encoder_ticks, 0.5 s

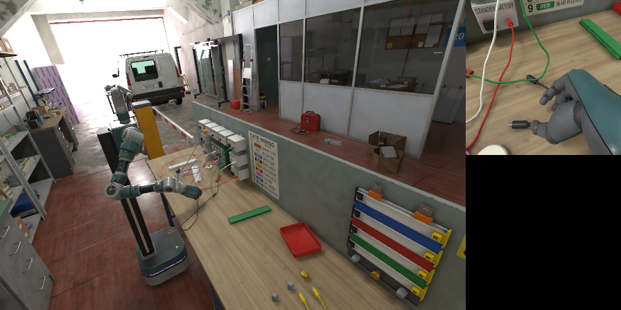R joints -42 25 46 114 65 -50 23, 312 -443 916, 37 46 -81, 74 -67 -4, 16, tips 15 25 125, 16 68 126, 6 44 74, -10 41 66, -21 39 59. Torso joints 801. Base. Camera -6 -1667 1763, 40 81 -44, 86 -49 -11
1576,2330,2566,3346,2792,1485,2304,16,15,25,125,16,68,126,6,44,74,-10,41,66,-21,39,59,801,0,0,2048

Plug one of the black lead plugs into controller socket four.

1575,2370,2536,3308,2887,1477,2180,12,15,27,125,15,66,126,6,44,74,-10,41,65,-21,40,59,802,0,0,2048
